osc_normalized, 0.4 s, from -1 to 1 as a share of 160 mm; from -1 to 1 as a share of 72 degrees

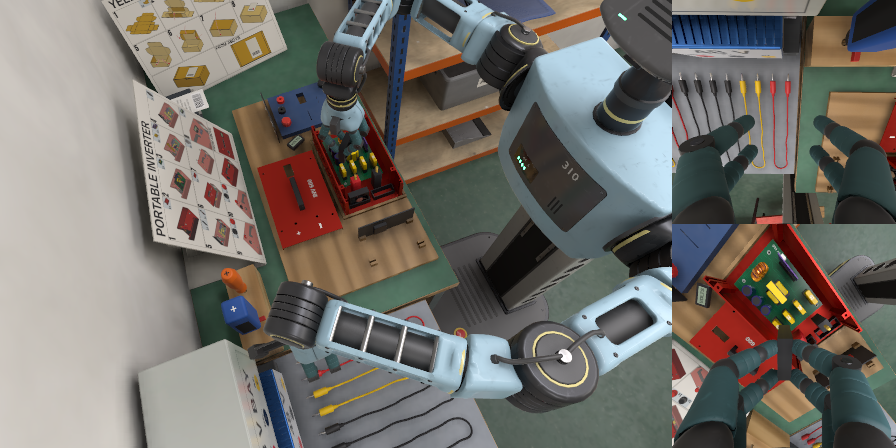R 404 -277 177, 1 -1 -100, -76 65 -1, 8, tips 19 -11 130, 19 13 130, -19 12 131, -19 -12 130. L 601 116 182, 0 0 -100, 2 -100 0, 60, tips 19 38 131, 19 -38 131, -19 -38 131, -19 37 131. Base. Camera 563 249 896, -9 -43 -90, -94 33 -6

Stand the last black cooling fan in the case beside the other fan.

[-0.207, 0.197, -0.002, -0.002, -0.001, -0.307, 1.00, 0.000, 0.000, 0.000, 0.000, 0.000, 0.000, 0.000, 0.000, 0.000, 0.000, 0.000, 0.000, 0.000, 0.002, -0.001, 0.000, 0.000, 0.000, -0.08, 0.000, 0.000, 0.000, 0.000, 0.000, 0.000, 0.000, 0.000, 0.000, 0.000, 0.000, 0.000, 0.000, 0.000, 0.000]
